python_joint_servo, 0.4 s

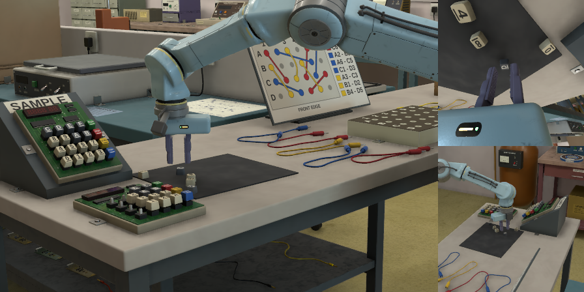R joints 42 66 -38 57 13 77 35, 417 -581 901, -3 -4 -100, 74 -67 0, 24. Torso joints 542. Camera 1334 548 1259, -66 -71 -23, -73 68 -2
arm.servo_j([0.741, 1.153, -0.659, 0.995, 0.226, 1.348, 0.615])
arm.gripper.move(0.024)
torso.move(0.542)

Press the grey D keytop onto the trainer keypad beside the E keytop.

arm.servo_j([0.752, 1.168, -0.681, 0.990, 0.249, 1.347, 0.694])
